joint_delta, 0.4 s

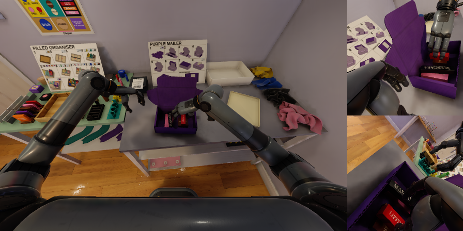R joints 24 39 -34 119 61 -71 -39, 507 -55 78, 24 0 -97, 2 100 0, 50, tips 17 23 124, 28 91 125, 6 89 125, -15 70 121. L joints 19 50 -12 114 78 -78 -3, 529 196 139, -20 -20 -96, -71 71 0, 56, tips 17 -11 123, 27 -83 124, 6 -84 125, -16 -83 121. Torso joints 604. Base. Head 0 53. Camera 125 0 591, 61 0 -80, 0 -100 0

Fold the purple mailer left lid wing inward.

R390591584604521529453486t500497500i498481500m500483500r500500500 L484495514479488519551501t500500500i501500500m500500500r500500500 B500500500
